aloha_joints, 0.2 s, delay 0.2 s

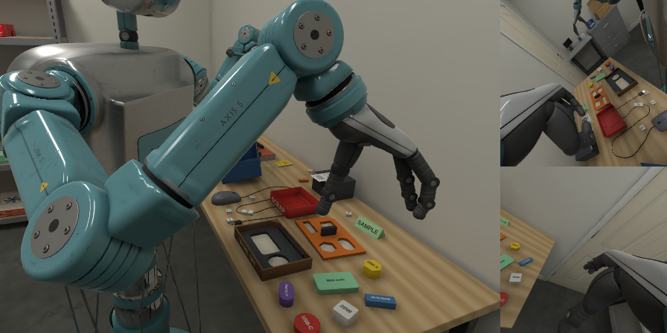R joints 73 36 -33 99 57 -97 19, 560 -220 1161, 3 1 -100, 94 34 3, 96, tips 15 -12 123, 21 106 124, 4 106 125. L joints -20 58 84 120 111 -114 -27, 224 471 1160, 6 1 -100, -75 66 -4, 6, tips 17 -32 107, 18 -61 108, 7 -45 62. Torso joints 342. Base. Camera 524 -616 1358, -28 88 -38, 95 31 3
[-0.355, 1.004, 1.461, 2.097, 1.938, -1.997, -0.474, 0.07, 0.017, -0.032, 0.107, 0.018, -0.061, 0.108, 0.007, -0.045, 0.062, 1.278, 0.628, -0.579, 1.722, 0.996, -1.701, 0.335, 1.00, 0.015, -0.012, 0.123, 0.021, 0.106, 0.124, 0.004, 0.106, 0.125, 0.342, 0.000, 0.000, 0.000]

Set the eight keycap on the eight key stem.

[-0.826, 0.686, 1.865, 2.085, 2.116, -2.021, -0.785, 0.00, 0.017, -0.037, 0.104, 0.019, -0.054, 0.105, 0.007, -0.045, 0.062, 1.279, 0.627, -0.579, 1.721, 0.994, -1.701, 0.335, 1.00, 0.015, -0.012, 0.123, 0.021, 0.106, 0.124, 0.004, 0.106, 0.125, 0.342, 0.000, 0.000, 0.000]
